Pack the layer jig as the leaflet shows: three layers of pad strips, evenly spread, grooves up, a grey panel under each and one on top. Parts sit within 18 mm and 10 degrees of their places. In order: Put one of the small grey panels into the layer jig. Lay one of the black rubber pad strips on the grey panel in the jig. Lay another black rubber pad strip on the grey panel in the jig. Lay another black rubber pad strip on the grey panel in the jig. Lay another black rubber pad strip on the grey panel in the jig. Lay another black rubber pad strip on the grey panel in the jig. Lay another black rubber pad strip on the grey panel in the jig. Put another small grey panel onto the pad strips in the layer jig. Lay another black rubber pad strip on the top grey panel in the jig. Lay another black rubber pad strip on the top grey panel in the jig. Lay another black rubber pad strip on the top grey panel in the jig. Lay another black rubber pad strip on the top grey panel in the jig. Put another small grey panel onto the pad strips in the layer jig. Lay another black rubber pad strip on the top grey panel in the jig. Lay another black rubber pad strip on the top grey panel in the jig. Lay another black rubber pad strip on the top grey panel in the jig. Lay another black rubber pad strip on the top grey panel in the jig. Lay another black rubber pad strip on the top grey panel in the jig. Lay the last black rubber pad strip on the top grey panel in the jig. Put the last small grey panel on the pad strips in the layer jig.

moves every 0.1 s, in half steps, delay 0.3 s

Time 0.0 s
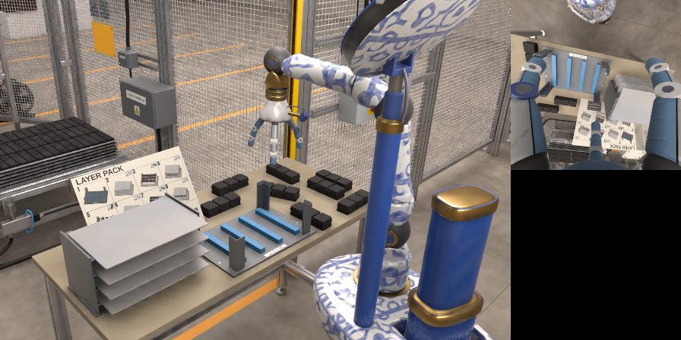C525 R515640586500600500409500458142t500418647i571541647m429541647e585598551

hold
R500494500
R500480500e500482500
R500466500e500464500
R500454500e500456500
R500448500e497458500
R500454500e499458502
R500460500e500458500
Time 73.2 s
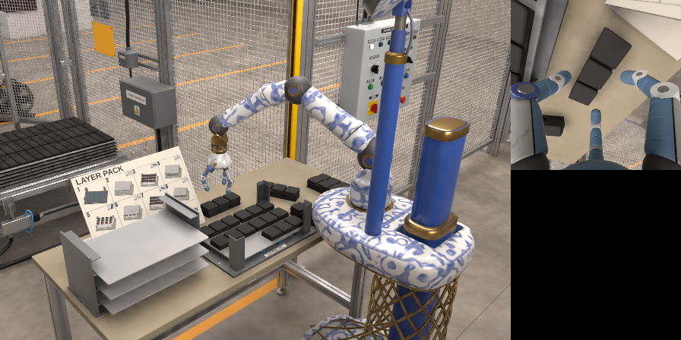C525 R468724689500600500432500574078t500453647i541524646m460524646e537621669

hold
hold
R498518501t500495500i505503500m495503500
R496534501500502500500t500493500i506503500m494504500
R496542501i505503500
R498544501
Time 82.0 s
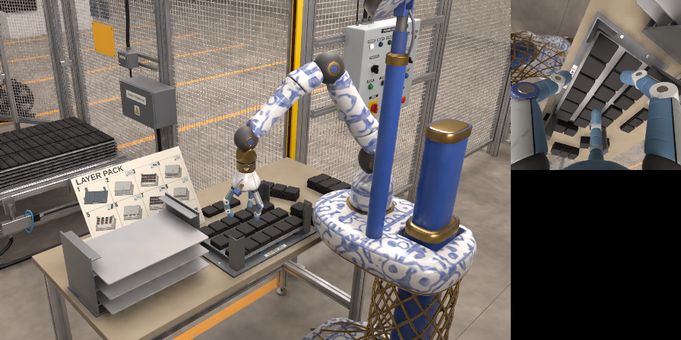C525 R494703605500600500430501572078t500453647i541524647m460524647e555592629

B482518500
B480520500
B479521500
B478522500
B477524500
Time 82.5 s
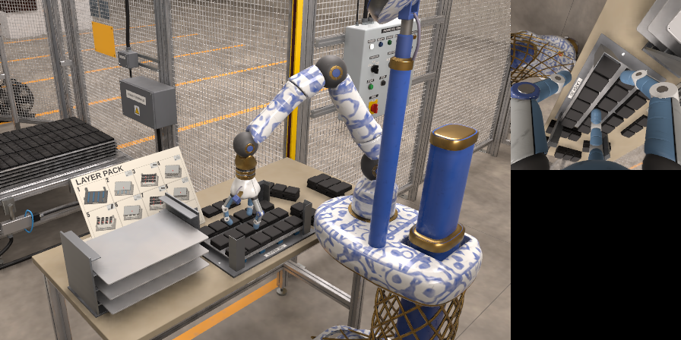C525 R494703593500600500430500572078t500453647i541524647m460524647e555592617

B475525500
B474526500
B473527500
B472528500
B471529501
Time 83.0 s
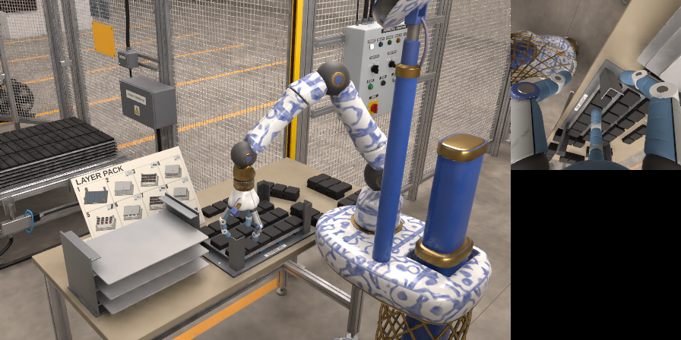C525 R493703574500600500430500572078t500453647i541524647m460524647e554592599

B471530501
B470531500
B469531500
B469531500
B469532500
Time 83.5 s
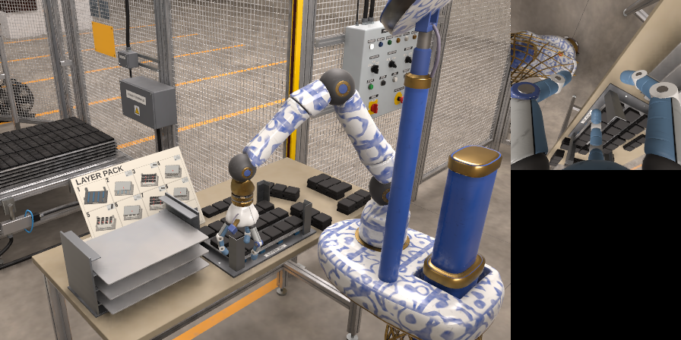C525 R492703552500600500430500572078t500453647i541524647m460524647e553592577

B468533500
B468532500
B468532500
B468532500
B469532500
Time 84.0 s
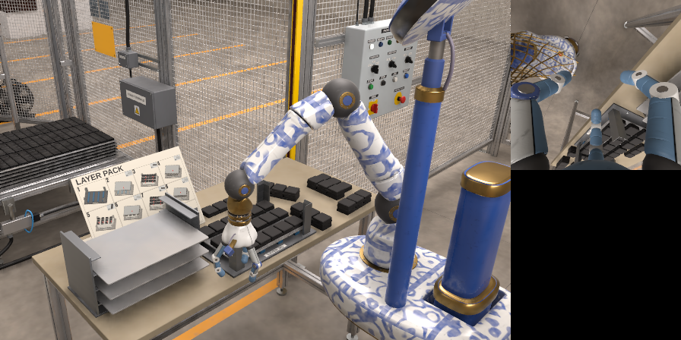C525 R491703527500600500430500572078t500453647i541524647m460524647e552592552

B469531500
B469531500
B470531500
B471530500
B471529500
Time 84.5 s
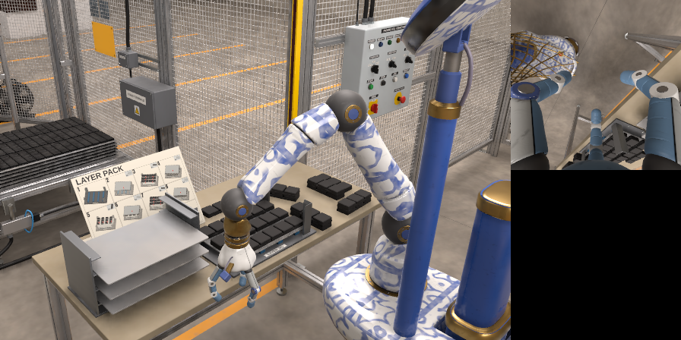C525 R490703505500600500430500572078t500453647i541524647m460524647e551592528

B472528500
B473527501
B474526501
B476524500
B477523500
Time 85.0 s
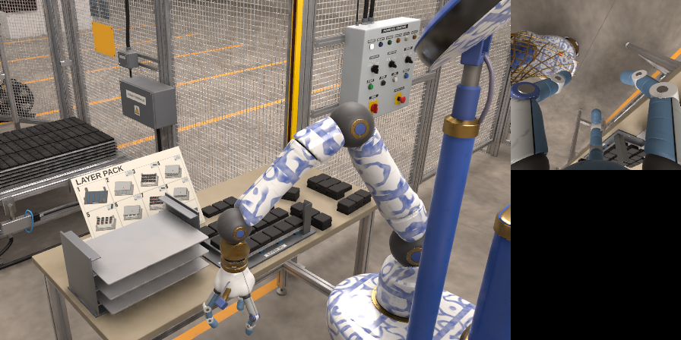C525 R489703480500600500430500571078t500453647i541524647m460524647e550592505

B478523500
B479521500
B481519500
B482518500
B484516500
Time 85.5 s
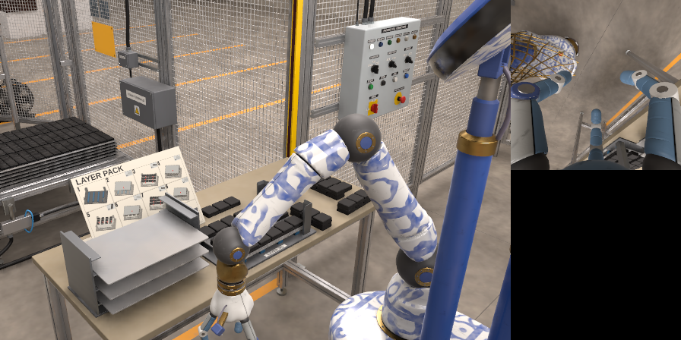C525 R488703461500600500430500571078t500453647i541524647m460524647e549592486

B486514500
B488513500
B489511500
B491509500
B493507500
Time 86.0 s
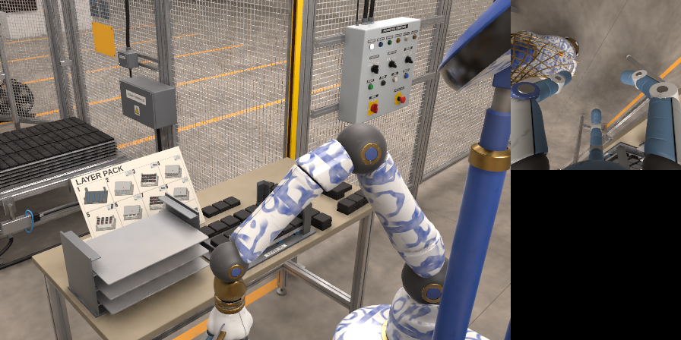C525 R488703449500600500430500571078t500453647i541524647m460524647e549592472

B495505500
B496504500
hold
hold
hold
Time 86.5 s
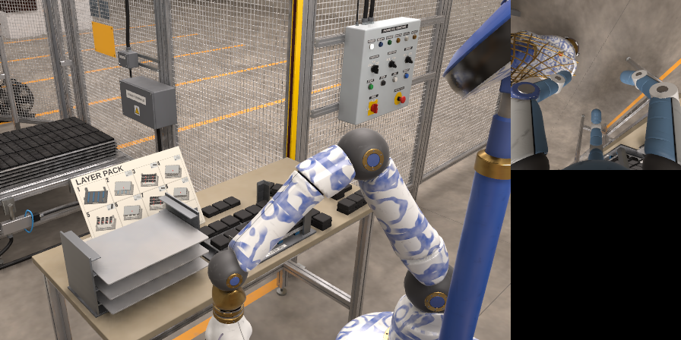C525 R488703443500600500430500571078t500453647i541524647m460524647e549592466

hold
hold
R490502524495508506500t500505500i496498500m504497500
R481504551488518514500t500510500i491495500m508494500
R469504580484528522500t500512500i490494500m510493500
